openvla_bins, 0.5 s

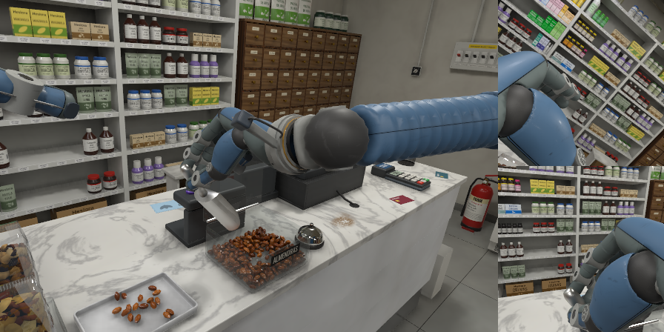R -104 15 652, -66 58 47, -10 -70 71, 12, tips 26 55 198, 41 95 200, 10 91 199, -19 69 90. L -263 -94 334, 34 -5 94, 88 38 -29, 154, tips 26 17 196, 37 -167 199, 7 -168 200, -22 -169 194. Camera 523, 7 -94 -34

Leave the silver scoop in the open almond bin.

160 166 160 138 135 118 0 128 128 128 128 128 128 128 128 128 128 128 128 128 128 128 128 128 128 255 128 128 128 128 128 128 128 128 128 128 128 128
